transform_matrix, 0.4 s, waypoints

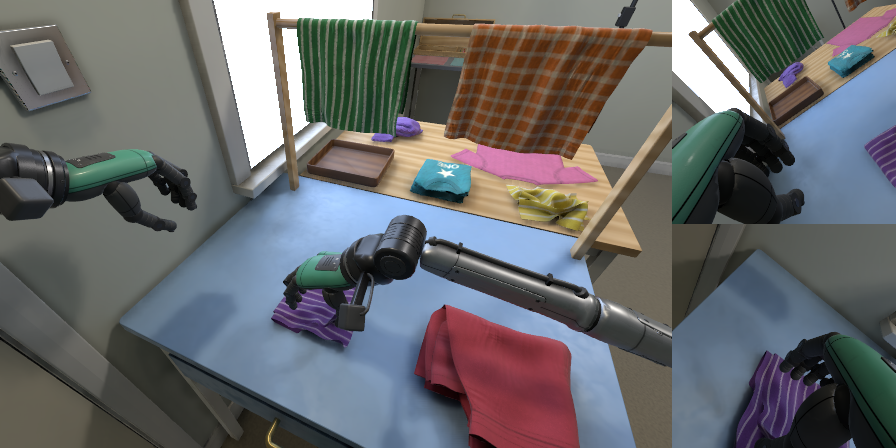R 442 78 841, 1 7 -100, 34 94 7, 70, tips 15 4 124, 21 89 126, 4 89 125, -12 89 122, -27 90 109. L 472 276 1018, 28 -22 -93, -87 36 -34, 24, tips 15 -27 124, 21 -66 125, 4 -67 125, -12 -67 121, -27 -69 109. Base. Head 6 32. Camera 156 9 1281, 76 8 -65, 10 -100 -1
right matrix: -0.940 0.340 0.011 0.442 0.340 0.937 0.074 0.078 0.015 0.074 -0.997 0.841; gripper: 0.070; thumb: 0.015 0.004 0.124; index: 0.021 0.089 0.126; middle: 0.004 0.089 0.125; ring: -0.012 0.089 0.122; little: -0.027 0.090 0.109
left matrix: -0.410 -0.867 0.282 0.472 -0.908 0.359 -0.217 0.276 0.088 -0.345 -0.935 1.018; gripper: 0.024; thumb: 0.015 -0.027 0.124; index: 0.021 -0.066 0.125; middle: 0.004 -0.067 0.125; ring: -0.012 -0.067 0.121; little: -0.027 -0.069 0.109
base: 0.000 0.000 0.000
head: 0.100 0.551

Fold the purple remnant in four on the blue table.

right matrix: -0.940 0.334 0.065 0.449 0.340 0.926 0.166 0.119 -0.005 0.178 -0.984 0.841; gripper: 0.069; index: 0.021 0.089 0.125; little: -0.027 0.091 0.108
left matrix: -0.414 -0.865 0.285 0.472 -0.906 0.363 -0.217 0.275 0.085 -0.348 -0.934 1.019; gripper: 0.025; index: 0.021 -0.066 0.126; little: -0.027 -0.068 0.109
base: -0.001 0.000 0.000
head: 0.098 0.551
